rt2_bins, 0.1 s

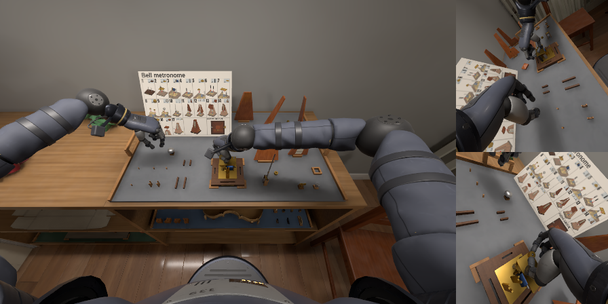R 524 25 899, -1 0 -100, 84 54 -1, 3, tips 18 34 106, 19 60 107, 7 45 63, -10 42 56, -22 41 51. L 533 272 966, 0 0 -100, -26 96 0, 7, tips 15 -31 124, 15 -63 125, 6 -44 74, -10 -40 66, -21 -39 60. Base. Head 0 50. Camera 128 0 1411, 64 0 -77, 0 -100 0

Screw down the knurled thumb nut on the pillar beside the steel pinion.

0 128 128 128 127 128 88 255 128 128 128 128 128 128 128 128 128 128 128 128 128 128 128 128 128 128 128 128 128 237 128 128 128 128 128 128 128 128 128 128 128 128 128 128 128 128 128 128 128 128
